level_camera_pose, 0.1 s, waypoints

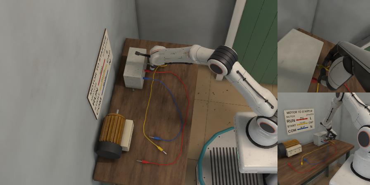R -29 1802 1089, -20 97 -10, 29 16 95, 0, tips 25 51 154, 26 79 157, 9 63 91, -14 60 81, -31 58 73. Base. Camera 1848, -6 89 45, 100 6 0
R493951522480597490529516595000t500500500i500500500m500500500r500500500l500500500 B500500500

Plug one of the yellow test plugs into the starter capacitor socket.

R492951522t500508497i501490495m500500499r499501499l501500500
